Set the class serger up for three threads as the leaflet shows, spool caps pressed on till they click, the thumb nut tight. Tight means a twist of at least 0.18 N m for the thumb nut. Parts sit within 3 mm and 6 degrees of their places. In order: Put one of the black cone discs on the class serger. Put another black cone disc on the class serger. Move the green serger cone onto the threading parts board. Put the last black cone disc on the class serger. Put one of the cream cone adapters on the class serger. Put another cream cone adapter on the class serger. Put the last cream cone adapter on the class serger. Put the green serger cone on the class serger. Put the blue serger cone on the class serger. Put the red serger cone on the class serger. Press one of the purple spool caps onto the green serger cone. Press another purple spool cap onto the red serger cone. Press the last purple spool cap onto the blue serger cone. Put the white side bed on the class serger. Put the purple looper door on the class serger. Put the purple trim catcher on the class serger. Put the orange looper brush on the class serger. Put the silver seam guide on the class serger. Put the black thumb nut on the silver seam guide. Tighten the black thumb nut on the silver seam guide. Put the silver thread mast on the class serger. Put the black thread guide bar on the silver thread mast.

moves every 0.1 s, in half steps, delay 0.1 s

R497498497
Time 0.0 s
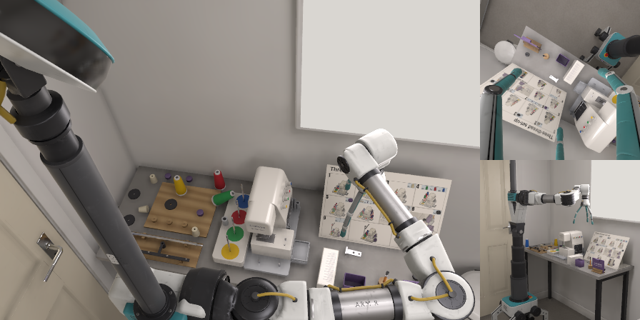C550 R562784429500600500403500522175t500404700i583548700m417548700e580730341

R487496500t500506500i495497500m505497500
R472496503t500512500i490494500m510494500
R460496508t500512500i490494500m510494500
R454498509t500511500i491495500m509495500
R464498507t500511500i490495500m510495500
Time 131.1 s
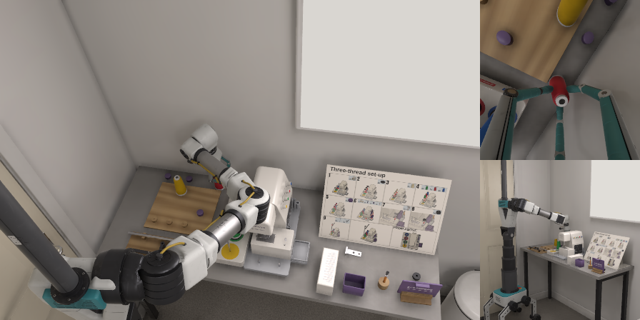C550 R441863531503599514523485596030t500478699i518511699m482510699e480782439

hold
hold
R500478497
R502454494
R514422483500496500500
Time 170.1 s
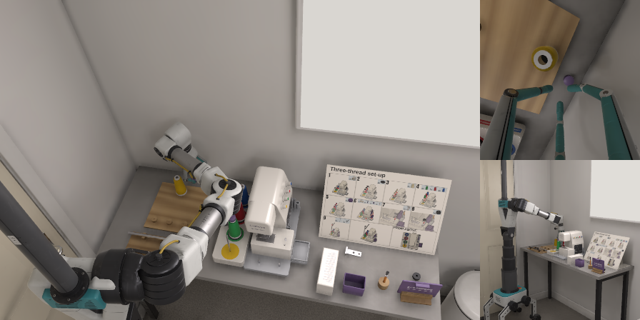C550 R416866535506599510531489594035t500476700i521512699m479512700e459785449

R477526522
R491526508
R497516500503498500500
hold
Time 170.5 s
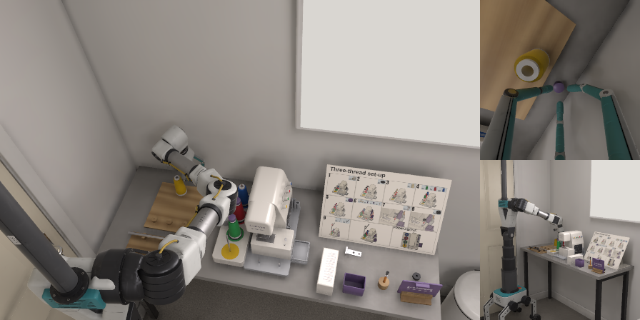C550 R412870540505599516523483596035t500476700i521512699m479512700e455787449

hold
hold
hold
R496510499
R494522501502498501500e493504499
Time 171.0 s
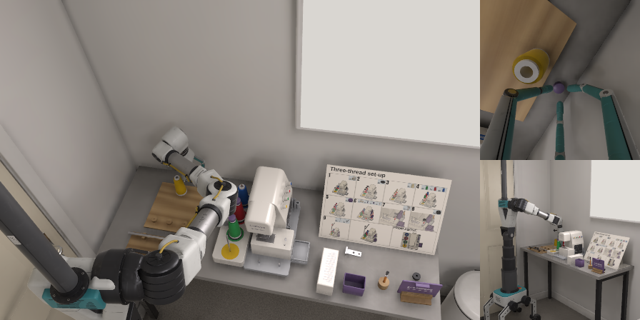C550 R412871540505598516523483596035t500476700i521512699m479512700e455788449

R496532499
R497532500
R498522499
hold
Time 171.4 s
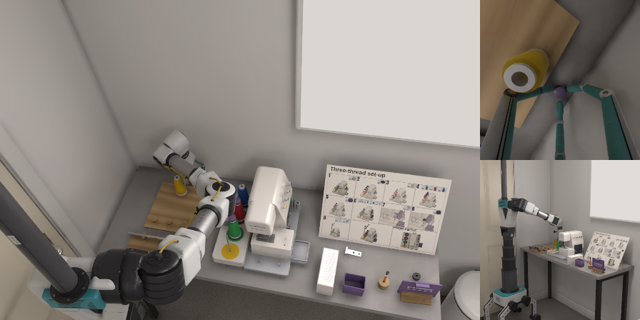C550 R412876540505598517522483596035t500476700i521512699m479512700e454789449

hold
hold
Rt500506500i496498500m505497500
hold
Rt500506500i496498500m505497500
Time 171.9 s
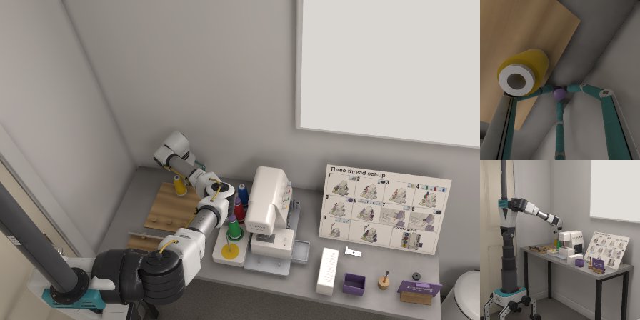C550 R412877540505598517522483596033t500478700i520512699m480512700e453789449

Rt500506500i496498500m505497500
Rt500501500i496497500m501499500
Rt500504498i495497498m506496497
Rt500509496i489493495m513492494
Rt500513495i485491494m517491493
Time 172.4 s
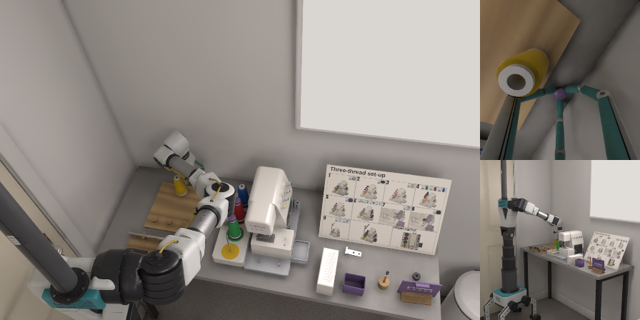C550 R412877540505598517522482596024t500483700i517510700m484509700e453789449

Rt500510497i488493496m513493496
hold
Rm512492496
hold
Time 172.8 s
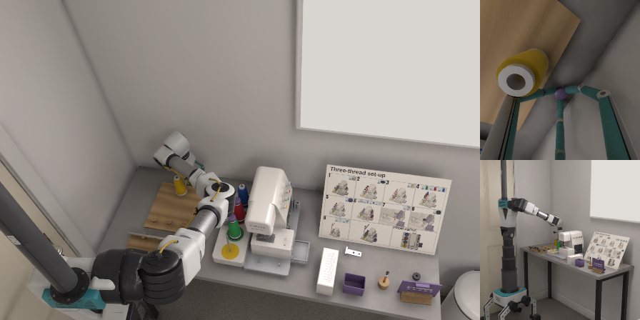C550 R412877540505598517522482596022t500484699i516510699m485509699e453789449

R498500499
hold
hold
hold
hold
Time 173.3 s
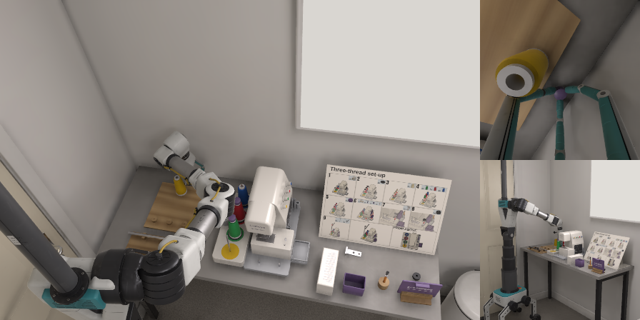C550 R412878540505598517522482596022t500484699i516510699m484509699e453789449

hold
R501486496
R505470494
R521454484499496502500
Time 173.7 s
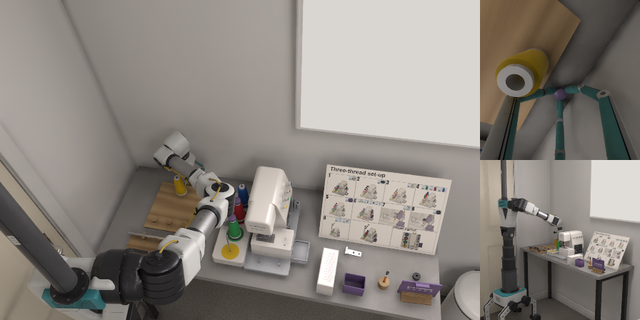C550 R412877540505598517522482596022t500484699i516510699m485509699e453789449

R540442470499492502500
R559424453500484500500
R570408439500478500500e616462458
R578394429500474500500i487492495m514493495e623454450
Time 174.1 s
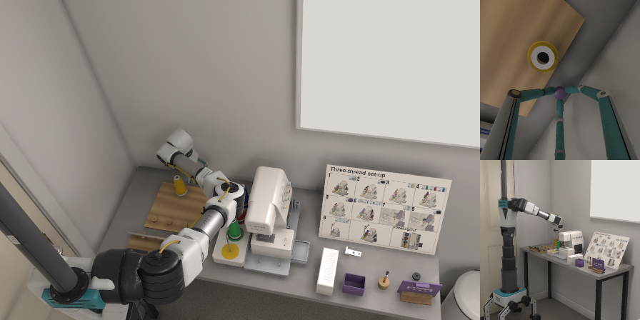C550 R417869537504598517518483597022t500484699i516510699m484509699e463787446

R580388423500470500500t500511497i485491495m516492495e621446443
R583388420498468499500t500512496i484490493m517491493e616444437
R588394420498466499500t500513496i483490493m518490493e609444429
R598404420498466499500e605444421
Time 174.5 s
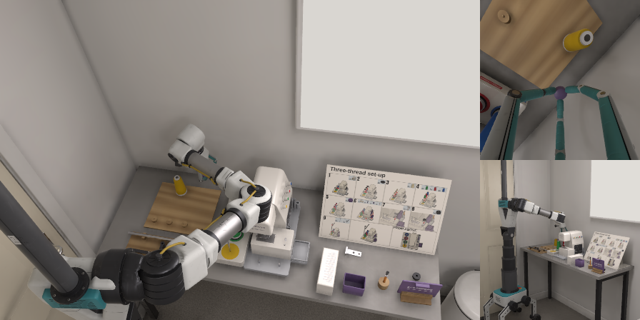C550 R431852525501598519503481598022t500484699i516510699m485509699e484779437

R609416423500468500500
R619432424500468500500
R622446426500472500500
R614464435498476499500t500511497i485492495m515491495
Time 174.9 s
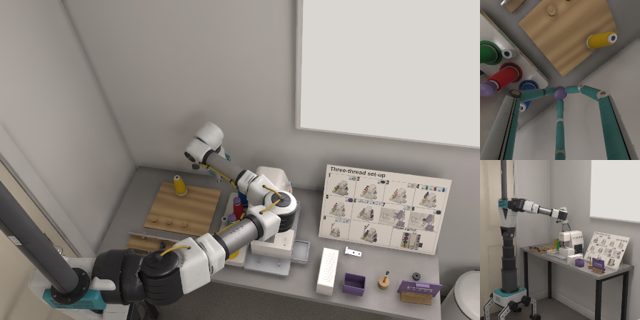C550 R448838512498598519484481597022t500484699i516509699m485509699e501770422

R597480447498482499500t500508498i488493496m512493496
R567498465498488499500
R540508479
R519510490
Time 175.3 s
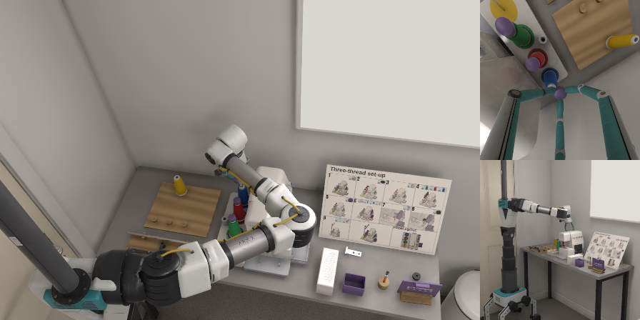C550 R465834503496598519473481594022t500484699i516509699m485509699e511765408

hold
hold
hold
hold
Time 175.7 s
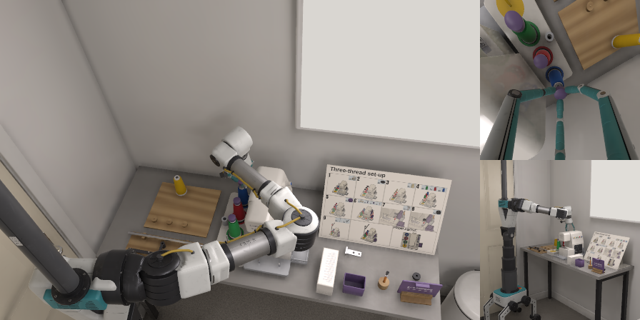C550 R468835502496598518472481594022t500484699i516509699m485509699e512765406

hold
hold
R496496499
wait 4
R497502497
R497506497
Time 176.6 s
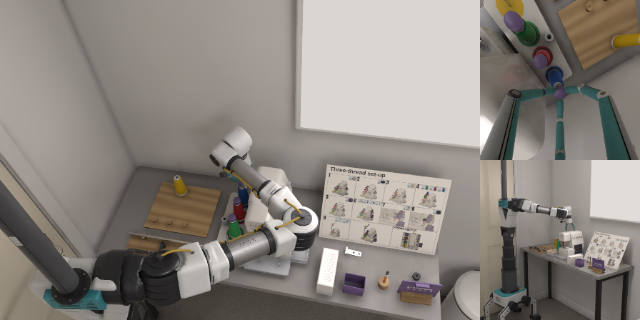C550 R468835502496598518472481594022t500484699i516509699m485509699e512765407

R497510497
R498510499
R498512499501498498500
R498510499
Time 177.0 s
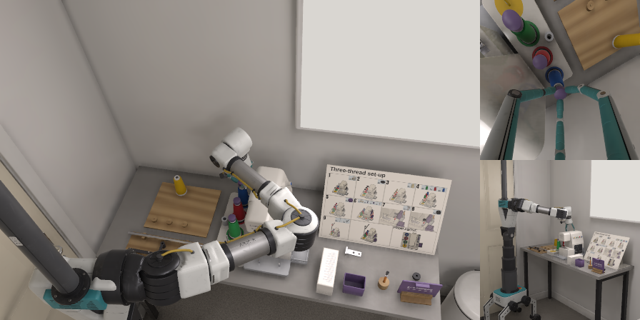C550 R468837502496598518472481594022t500484699i516509699m485509699e512766407

R497508497
R498494499500500500500t500509497m512493496
hold
hold
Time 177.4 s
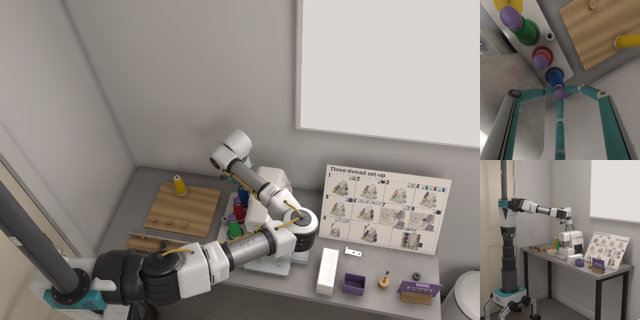C550 R468838502496598519471481594022t500484699i516509699m485509699e512766406

hold
hold
hold
hold
R499498502
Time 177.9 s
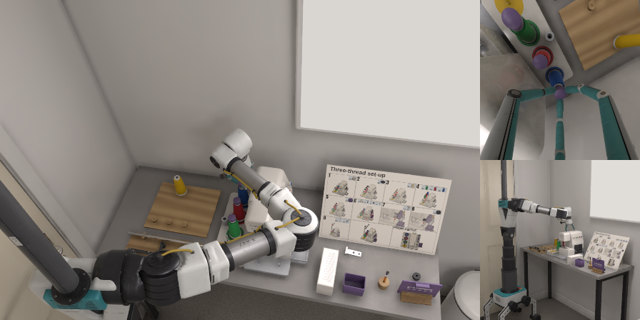C550 R468837502496598518471481594022t500484699i516509699m485509699e512766407

R499500502
R497502500
R494502498t500511497i486493495m514492495
R495502496t500513496i484492494m515491494
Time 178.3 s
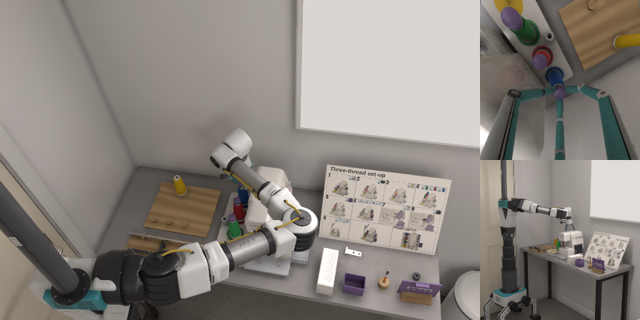C550 R468838502496598518471481594022t500483699i516509699m485508699e512766407

R495502496t500514496i482491494m517490494
R497502495t500510498i488494496m512494496
R499500494
R501500496t500509497m513493495
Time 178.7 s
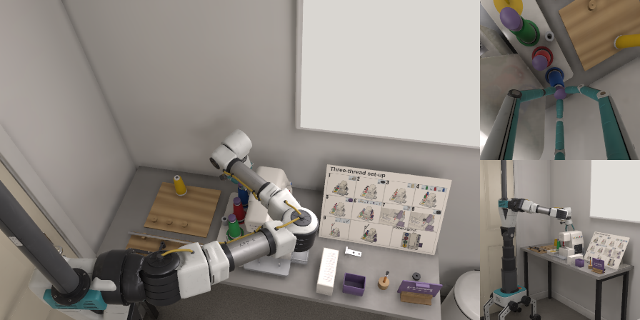C550 R467839502496598519471481594022t500484699i516510699m484509700e512766407

R503500497i488493496
R502500501
R500500503
R497500503
